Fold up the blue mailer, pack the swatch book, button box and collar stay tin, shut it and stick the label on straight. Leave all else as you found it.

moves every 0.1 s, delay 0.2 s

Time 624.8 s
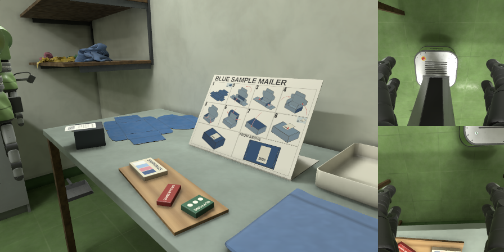C516 R403551368500600500436500577126t518426647i518574647m482574647r482426647e329510368 L354546446500600500564500423126t518574647i518426647m482426647r482574647e280504444

R499499500 L499499500
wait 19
Re502507500 Le500499500
hold
hold
hold
hold
B501500500
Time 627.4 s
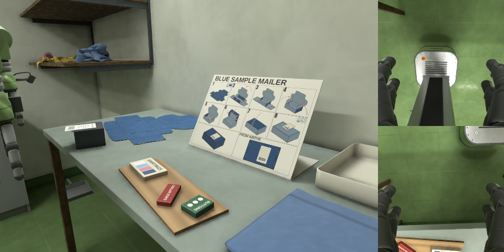C516 R403551368500600500436500577126t518426647i518574647m482574647r482426647e329512368 L354546446500600500564500423126t518574647i518426647m482426647r482574647e279504444

B506502500
B514504499
B522506498
L501502504 B530508497
B537510497
B544512497
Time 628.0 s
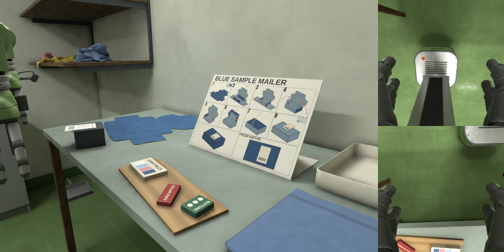C516 R405551371500600500436500577126t518426647i518574647m482574647r482426647e332512372 L356545450500600501564500423126t518574647i518426647m482426647r482574647e283504449

B549513496
B552514496
B555515496
B557516495
B558516495
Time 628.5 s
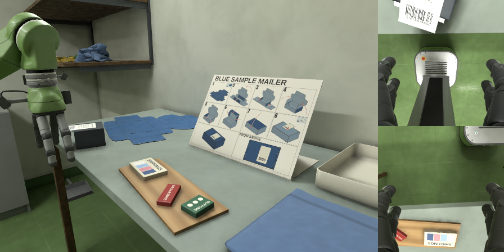C516 R420551391500600500437500578126t518426647i518574647m482574647r482426647e347512392 L372546470500600500563500422126t518574647i518426647m482426647r482574647e298504469

B559516495
B557515496
B554514496
B550513496
B545512496
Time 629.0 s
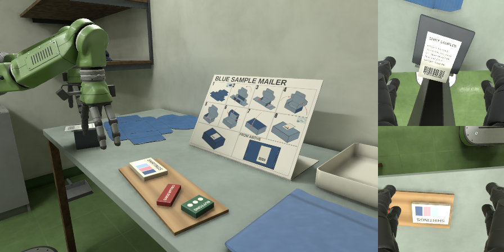C516 R439551416500600500439500579126t518426647i518574647m482574647r482426647e366512417 L393546496500600500561500421126t518574647i518426647m482426647r482574647e319504496

B539511497
B533509497
B525507498
B517505499
B509503499
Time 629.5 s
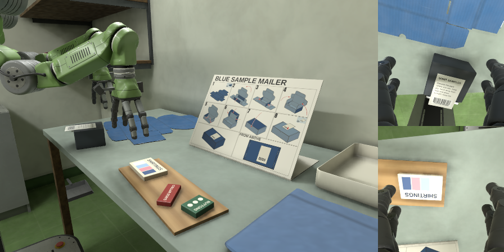C516 R455551434500600500440500580126t518426647i518574647m482574647r482426647e381512438 L409546515500600500560500420126t518574647i518426647m482426647r482574647e335504517

hold
hold
hold
hold
hold
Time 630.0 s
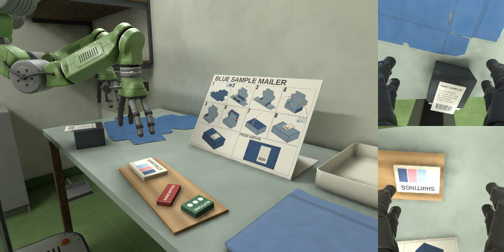C516 R456551436500600500440500580126t518426647i518574647m482574647r482426647e383512440 L411546517500600500560500420126t518574647i518426647m482426647r482574647e337504519

R500500508t500503500i500498500m500498500r500502500 L502501509500492500500t500497500i500503500m500503500r500497500
R500500514501501500500t500508500i500492500m500492500r500508500 L503502515500484500500t500492500i500509500m500509500r500491500
R499501517t500512500i500488500m500488500r500512500 L502503516500482500500t500488500i500512500m500512500r500488500
R499501517501501500500t500511500i500489500m500489500r500511500 L502502516500482500500t500489500i500511500m500511500r500489500
R500500516501501501500t500508500i500489500m500489500r500511500 L503502515500483500500t500492500i500511500m500511500r500489500
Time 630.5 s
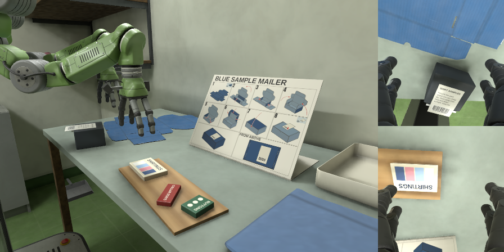C516 R457552439500600500440500580125t518430647i518571647m482571647r482429647e383512440 L412546521500600500569500428125t518571647i518430647m482430647r482570647e338504520

R500500516501501501500t500506500i500489500m500489500r500511500 L503502515500484499500t500494500i500511500m500511500r500489500
R501501517501501500500t500504500i500489500m500489500r500511500 L503502514501485499500t500495500i500511500m500511500r500489500
R500501517501501500500t500505500i500489500m500489500r500511500 L502502514501485500500t500495500i500511500m500511500r500489500
R500500517501501500500t500507500i500489497m500489497r500511497 L502501514500485500500t500493500i500511496m500511496r500489496
R500500516501501500500t500508500i500489493m500489493r500511493 L502502514500485500500t500492500i500511492m500511492r500489492
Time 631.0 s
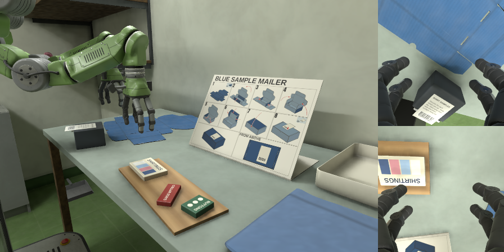C516 R457552449499600501442498581093t518443647i518553647m482553647r482447647e384511441 L414548529500600500588500453093t518556647i518448647m482448647r482552647e340507522

R500501516501502500500t500509500i500488487m500488487r500512487 L503501513500485500500t500491499i500512486m500512486r500488486
R500501517t500509496i500488486m500488486r500512486 L502502513500485500500t500491496i500512487m500512487r500488487
R500501517502501501500t500509493i500490490m500490490r500510490 L503502514500486500500t500491493i500510491m500510491r500490491
R500501517t500508490i500497495m500497495r500503495 L503502514501485500500t500491490i500504496m500504496r500496496
R500500516501501500500t500510488i500498499m500498499r500502499 L502502514501485499500t500488487i500502499m500502499r500498499
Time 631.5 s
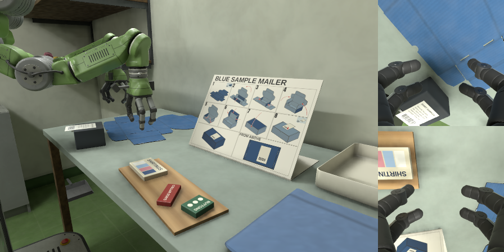C516 R457553458498600503444497583062t518455646i518534635m482534635r482466635e385510443 L416549536499600500598501480062t518544646i518467634m482467634r482533634e343508524

R500501516501501500500t500511490i500499500m500499500r500501500 L502501514500485499500t500490492
R500501517501501500500t500508499i500492498m500492498r500508498 L502501514500485500500t500494501i500508498m500508498r500492498
R500500517501501500500t500495504i500499500m500499500r500501500 L502502514500485500500t500506505i500501500m500501500r500499500
R500500516501501500500t500500499 L503502514500485500500t500502499
R500501516501501500500t500506493i500495498m500495498r500505498 L503502513500485500500t500499495
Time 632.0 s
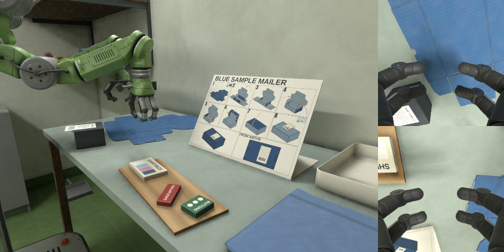C516 R457554467497600505446495584041t518471632i518528630m482528630r482472630e387510444 L417550544499600500600501509041t518529633i518472630m482472630r482528630e346510527

R500501517501501501500t500502495i500502500m500502500r500498500 L503502513500485500500t500495495
R500501517501501501500t500501498i500499500m500499500r500501500 L503501513500485500500t500499498i500503499m500503499r500497499
R501500516502501500500i500504502m500504502r500496502 L502501514500485500500t500495498i500511496m500511496r500489496
R500500516502502500500i500502501m500502501r500498501 L502502514500485500500t500499499i500499500m500499500r500501500
R500500516 L502502514500486500500
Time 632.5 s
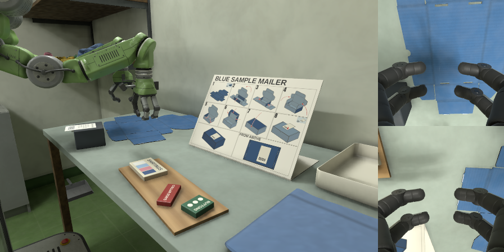C516 R458555477496600506447493585038t518471630i518526630m482526630r482474630e390509447 L419552552499600499593501537040t518529631i518473630m482473630r482527630e349511530

R500501517501501500500 L502502514499485500500
R500501517 L503501513499485500500
R500500517501501500500 L503501513499485500500
R500501516 L503502513499485500500
R500501516501501500500 L502502514499485501500
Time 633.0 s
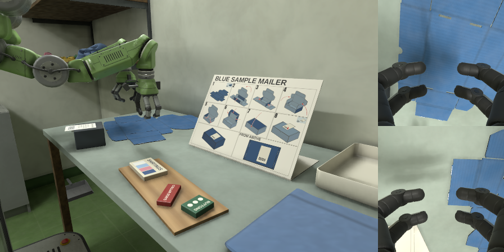C516 R458556486496600508449491586040t518472630i518528631m482528631r482472631e392509449 L421553560499600497578502562040t518528630i518473630m482473630r482528630e352512534

R500501516 L502501514499485501500
R500500517501501500500 L502501514499485500500
R500500517502501501500 L503501514498486500500
R500500516502501501500 L503502513498486500500
R500501516501501500500 L502502514499485500500
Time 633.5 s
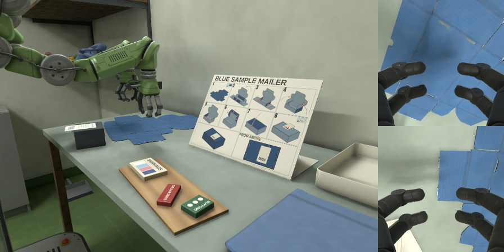C516 R458557495495599509451490587040t518472630i518528631m482528631r482472631e395508453 L423554567499600495557505582040t518528630i518472630m482472630r482528630e356512539

R500501516501502500500 L502501513499485500500
R500500517 L502501513498485500500
R500500516501501500500 L502502514498485501500
R501501516501501500500 L503502514498485501500
R501501516501501500500 L503501514499485500500
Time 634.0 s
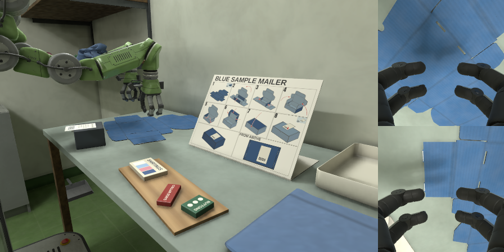C516 R459557505494599511453488588040t518472630i518528631m482528631r482472631e398507456 L424556575500600491532509594040t518528630i518472630m482472630r482528630e358512544

R500500516501501500500 L503501513499485500500
R499501516501501500500e507503508 L502501513499485500500e503498505
R500500516502501500500e504503505 L502501513498485500500e504497510
R500500516 L502501514498485500500
R501500517501501501500 L502501514498485501500
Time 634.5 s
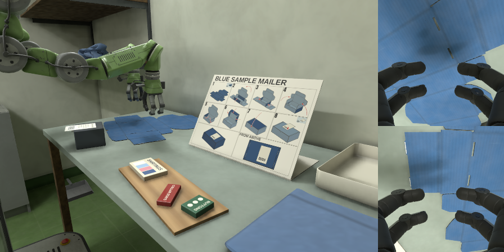C516 R459558514494599512455486588040t518472630i518528631m482528631r482472631e401507461 L426557583502599488504512599040t518528630i518472630m482472630r482528630e361511549

R502501516 L503502514499485501500
R506503514501501500500 L505503517499486500500
R511504514501502500500 L508504520499486500500
R513504513 L509504522498486500500
R514504511502501500500 L510505522499487500500
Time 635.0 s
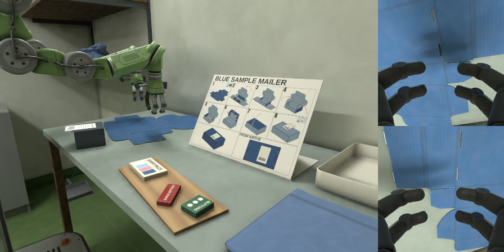C516 R460559523493599514457484589040t518472630i518528631m482528631r482472631e405506466 L428559591505599485476516596040t518528630i518472630m482472630r482528630e363508555

R519506504 L512506523500492500500
R522506498 L513507522
R514503497 L508503514
L502500504
R499498498500500499500
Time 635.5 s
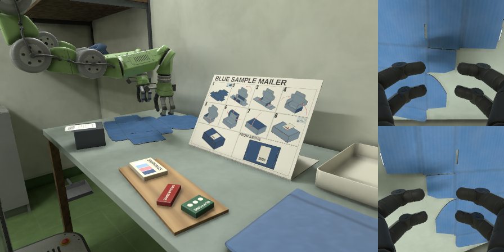C516 R470563528492598515459483589040t518472630i518528631m482528631r482472631e413504471 L434563604506598483459518589040t518528630i518472630m482472630r482528630e370497565

L498498498
L498498498500500499500
L499499499
R499500500
hold
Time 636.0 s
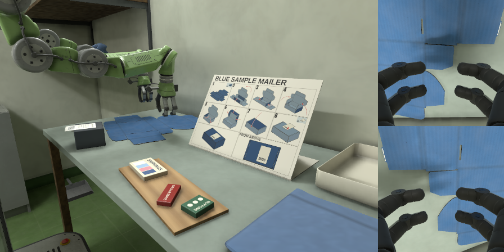C516 R471563527492599515459483589040t518472630i518528631m482528631r482472631e414504471 L435563605507598484459518589040t518528630i518472630m482472630r482528630e371496566

hold
hold
Re502501501 L498499498e502496501
R499504499 L498504498e501499501
R499513499e502513501 L498513499e502509501
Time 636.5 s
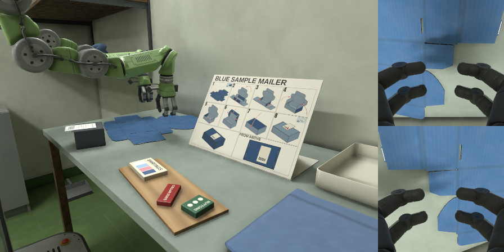C516 R471563527492599515459483589040t518472630i518528631m482528631r482472631e414504471 L435563605507598484459518589040t518528630i518472630m482472630r482528630e371496566

R499520499e501521501 L499520499e502519501
R499522499e502523501 L499521499e502522501
R500519500e502520501 L499518499e501518501
R499513499e502514501 L498513499e501513501
R499505499 L498505499
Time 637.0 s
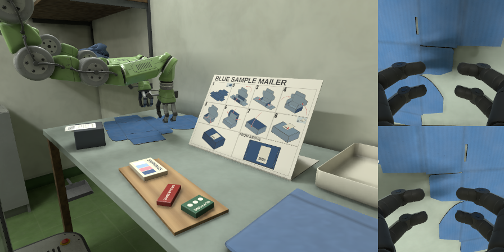C516 R471571527492599515459483589040t518472630i518528631m482528631r482472631e414512471 L435571605507598484459518589040t518528630i518472630m482472630r482528630e371503566

hold
hold
hold
hold
R499508499 L499508498
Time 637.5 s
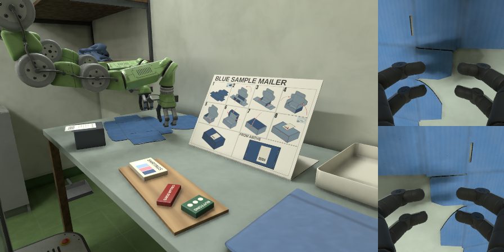C516 R471574527492599515459483589040t518472630i518528631m482528631r482472631e414516471 L435575605507598484459518589040t518528630i518472630m482472630r482528630e371507566

R499517499 L499517498
R499519499 L498518498501500500500
R500517499 L499515498
R499514499 L498513498
R499509499 L498508499
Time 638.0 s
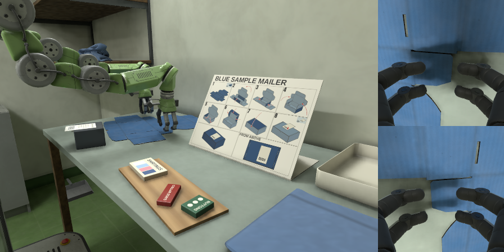C516 R471580527492599515459483589040t518472630i518528631m482528631r482472631e414518471 L435580605507598484459517589040t518528630i518472630m482472630r482528630e372507567

R499504500 L498504499
hold
Lt500500501
Rt500500501
Rr500499501 L498500498r500501501
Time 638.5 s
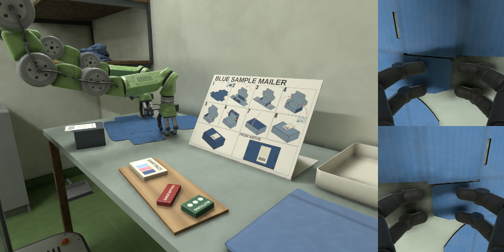C516 R471585527493599515459483589040t518472630i518528631m482528631r482473630e414520471 L435585605507599485459517590040t518528630i518472630m482472630r482528630e373505567

R498500502 L499500496
R497500505 L500500493
R497501507 L501500491r500500501
R496500507 L501499491
R496494504 L500493493
R497487503501500500500t500502500 L500487494
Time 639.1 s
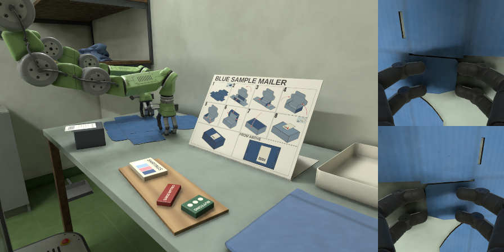C516 R471585530493599515459483589040t518472631i518528631m482528631r482472631e414519472 L437585603507599485459517590040t518528631i518472630m482472630r482528631e373506566

R497481505 L501481493
R495479508t500502499i500495498m500495498r500507497 L501478490t500498499i500505499m500505499r500493497
R494479512i500494498m500494498r500508497 L503479486r500492497
R492480515 L505481483
R491483519 L506484479
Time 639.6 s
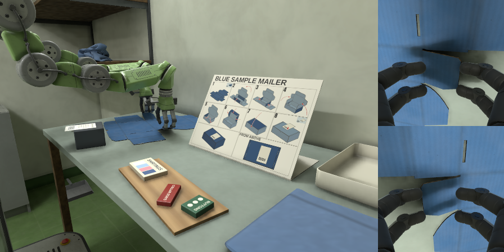C516 R469577532493599515459483589041t518469632i518526630m482526630r482470631e413517473 L438576601507599486459516590041t518531632i518474630m482474630r482530631e371510563

R490488521 L507488477t500496499i500504499m500504499r500491498
R489493523t500503499r500507499 L508494476i500501499m500501499r500494499
R489499523t500502501i500506502m500506502r500497502 L508499476t500499501i500495501m500495501r500504501
R490510521t500501502r500495502 L507510478r500507503
R492522517r500492503 L506521482t500502503r500509503
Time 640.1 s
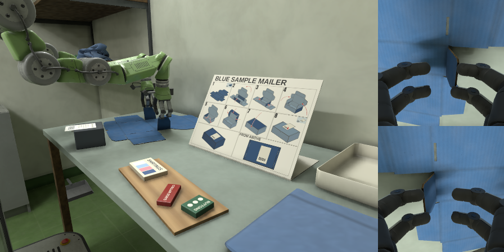C516 R465568542493599515458483589034t518472628i518522629m482522629r482478628e413511478 L442568591507599486459516590032t518526628i518478629m482478629r482521628e373511558

R493534514501500501500t500498505r500490505 L505533484497500500500t500503505r500511505
R494543511502500502500r500487507 L504542486496500500500r500513507
R498527512505501501500t500498501r500493503 L506528490496500498500
R495518506505501501500 L501518491496499498500r500502501
R494509501t500500499r500498501 L497509493t500499499r500500501
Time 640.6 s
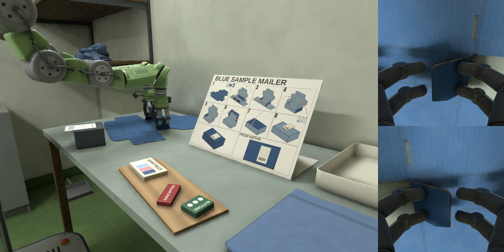C516 R461581551492598517459481589040t518472632i518528631m482528631r482469632e413513483 L447581582507598483459519589040t518529632i518473630m482473630r482532632e374513554

R495504499r500500502 L496503495499500499500r500499501
R498495498498500500500 L497495499501500501500t500499499
R501485495496500500500r500501502 L497485504502500502500r500498501
R506477486496500499500r500501501 L494477513503500501500
R508479477496500498500r500502500 L489479522505500502500r500498500
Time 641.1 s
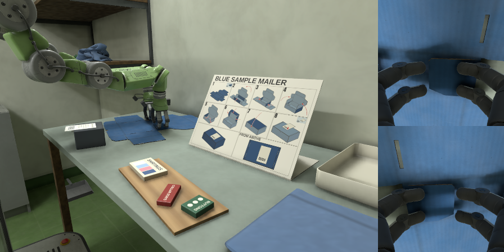C516 R460581551492598518459480589040t518472631i518528631m482528631r482468632e413515483 L446581581508598482459520589039t518528631i518473630m482473630r482531631e374514554

R508495475493500497500r500503499 L487495522508500504500r500498499
R507512479489500496500r500503498 L490511518511500505500
R504521488489500496500 L494520511510501504500
R501520496492500497500r500501499 L498520504507500503500
R500512499496500498500 L499512500504500501500
